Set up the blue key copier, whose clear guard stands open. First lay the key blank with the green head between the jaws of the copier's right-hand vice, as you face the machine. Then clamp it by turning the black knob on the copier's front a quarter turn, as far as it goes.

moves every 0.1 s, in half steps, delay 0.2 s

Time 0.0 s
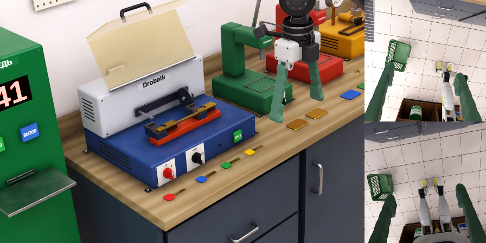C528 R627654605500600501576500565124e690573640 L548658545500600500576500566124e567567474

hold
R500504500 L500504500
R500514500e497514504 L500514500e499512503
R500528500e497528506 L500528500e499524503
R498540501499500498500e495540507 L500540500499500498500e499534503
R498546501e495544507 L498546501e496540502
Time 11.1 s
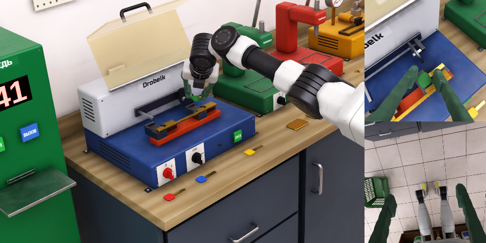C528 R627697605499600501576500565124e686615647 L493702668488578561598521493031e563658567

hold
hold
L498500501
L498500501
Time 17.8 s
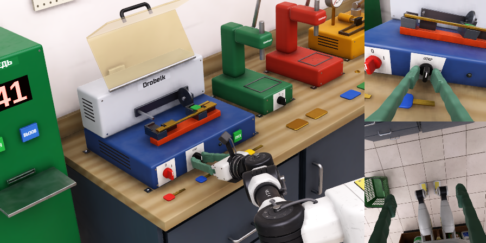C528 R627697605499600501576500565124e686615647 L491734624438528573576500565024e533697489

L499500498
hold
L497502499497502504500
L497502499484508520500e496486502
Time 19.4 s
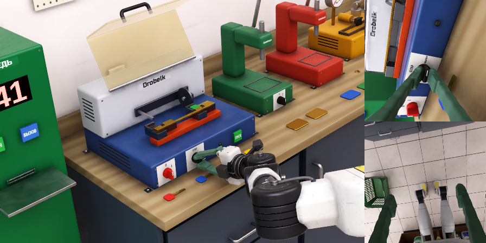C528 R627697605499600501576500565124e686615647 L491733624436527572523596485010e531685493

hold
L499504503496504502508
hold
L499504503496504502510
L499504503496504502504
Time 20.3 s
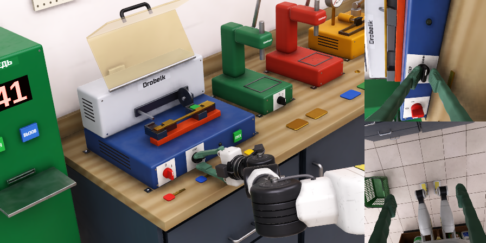C528 R627697605499600501576500565124e686615647 L491733624437527573516596478014e531684493

L495492507
hold
L495488507
L504488498
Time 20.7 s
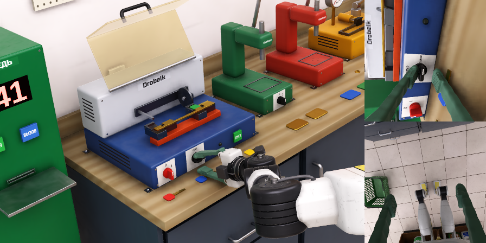C528 R627697605499600501576500565124e686615647 L492735623438528573516596477030e531684493

L516488482
L532494462
L541486450500502500511e504490452
L544476447e506486444
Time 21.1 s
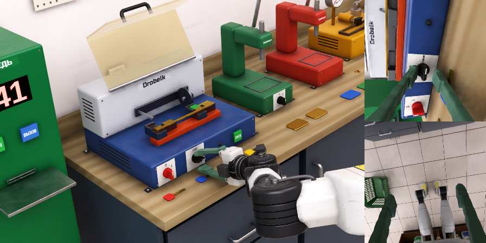C528 R627697605499600500576500565124e686615647 L493733622438528573516596477032e531684491

L543470449500500500523e507488451
L538468457e508488452
L530474463e508492464
L518482479
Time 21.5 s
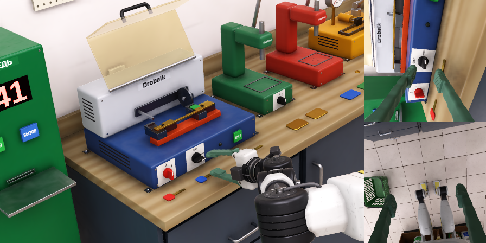C528 R627697605499600501576500565124e686615647 L502729611438528573516596477044e532681480

hold
hold
hold
hold
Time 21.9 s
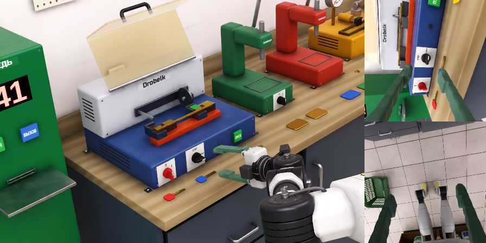C528 R627697605499600501576500565124e686615647 L506725606438528573516596477055e533680474

hold
hold
hold
hold
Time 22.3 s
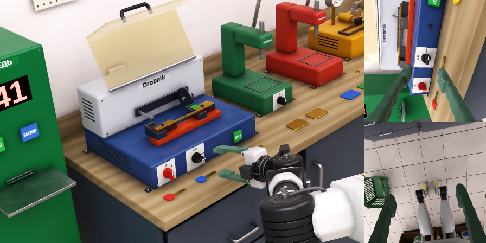C528 R627697605499600501576500565124e686615647 L506725606438528573516596477055e533680474

hold
hold
hold
hold
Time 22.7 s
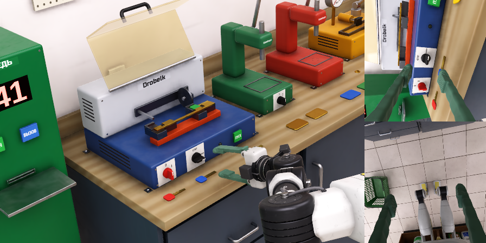C528 R627697605499600501576500565124e686615647 L506725606438528573516596477055e533680474

done
